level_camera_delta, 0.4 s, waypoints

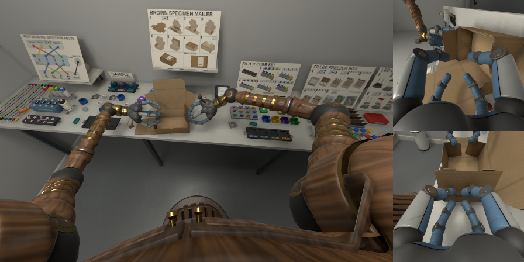R -29 666 561, -79 61 -5, 39 56 74, 29, tips 0 -24 179, 24 0 178, 0 25 179, -24 0 179. L -244 640 564, 97 24 8, -12 71 -70, 66, tips 0 44 177, 41 0 176, 0 -41 176, -35 -3 175. Base. Head -8 56. Camera 763, 0 83 56, 100 0 0

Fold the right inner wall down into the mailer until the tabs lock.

R500500500500500500499t500500499i501500500m500500500r500499499 L502504499498501497511t500505502i507500502m500493502r487504504 B500500500
